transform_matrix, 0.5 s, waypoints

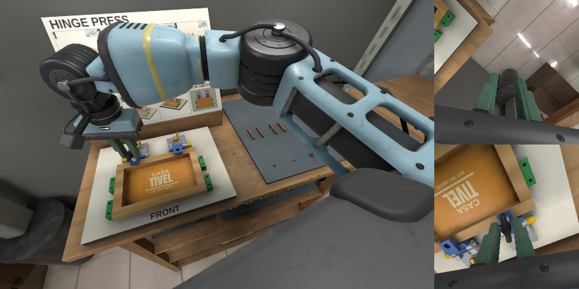R 537 52 94, 0 0 -100, 37 93 0, 20. L 401 308 244, 0 0 -100, -42 91 0, 25. Base. Head -26 48. Camera 197 -35 422, 60 -29 -74, -44 -90 0
right matrix: -0.930 0.368 0.003 0.537 0.368 0.930 -0.003 0.052 -0.004 -0.002 -1.000 0.094; gripper: 0.020
left matrix: -0.907 -0.421 0.000 0.401 -0.421 0.907 0.005 0.308 -0.002 0.004 -1.000 0.244; gripper: 0.025
base: 0.000 0.000 0.000
head: -0.455 0.838

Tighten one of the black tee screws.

right matrix: -0.908 0.419 0.003 0.537 0.419 0.908 -0.003 0.052 -0.004 -0.002 -1.000 0.094; gripper: 0.000
head: -0.452 0.838
